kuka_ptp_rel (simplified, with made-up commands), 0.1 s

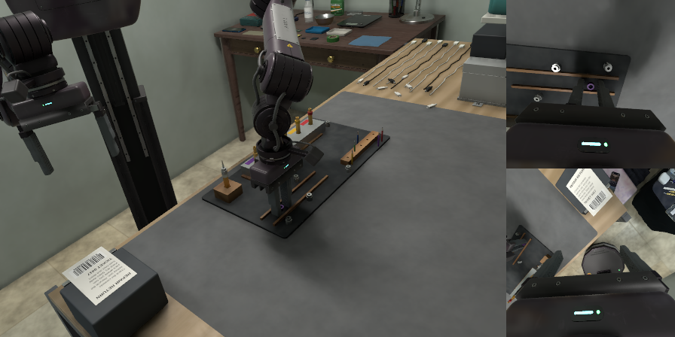R joints 10 -4 -24 113 2 -113 32, 460 -53 221, 16 7 -99, -16 -98 -10, 110. L joints 48 41 -64 67 -72 -26 -45, 506 290 18, 0 0 -100, 51 -86 0, 25. Torso joints 837. Base. Camera 1133 91 539, -82 20 -54, 31 94 -13

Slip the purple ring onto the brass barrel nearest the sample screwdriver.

L: PTP_REL {A1 0.01, A2 0.04, A3 0.00, A4 -0.03, A5 0.01, A6 0.04, A7 -0.06}
L: GRIP(0.0)
